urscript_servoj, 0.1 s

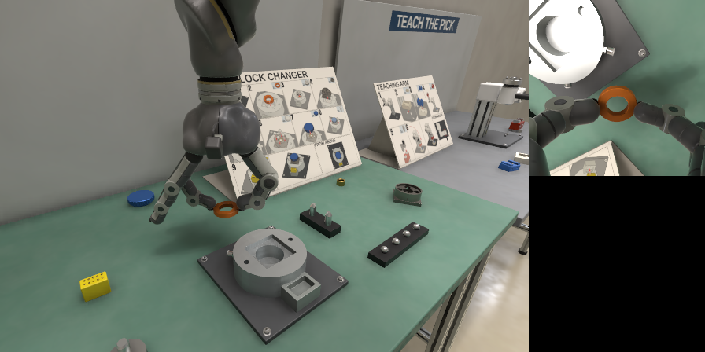R joints -12 45 5 92 -18 51 -60, 641 159 84, 1 0 -100, 41 91 0, 34, tips 0 -29 158, 30 105 172, 0 28 160, -30 105 172. Torso joints 782. Base. Camera 232 264 337, 83 -35 -43, -39 -92 1
servoj([-0.2101, 0.7768, 0.0787, 1.6015, -0.3136, 0.8836, -1.0529])
rq_move(198)
set_thumb([0.000, -0.029, 0.158])
set_index([0.030, 0.105, 0.172])
set_middle([0.000, 0.028, 0.160])
set_ring([-0.030, 0.105, 0.172])
set_torso([0.782])
set_base([0.000, 0.000, 0.0000])

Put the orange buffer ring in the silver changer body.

servoj([-0.1980, 0.6886, 0.0701, 1.7794, -0.2778, 0.7872, -0.9836])
rq_move(223)
set_thumb([0.000, -0.024, 0.156])
set_index([0.030, 0.104, 0.173])
set_middle([0.000, 0.019, 0.157])
set_ring([-0.030, 0.104, 0.173])
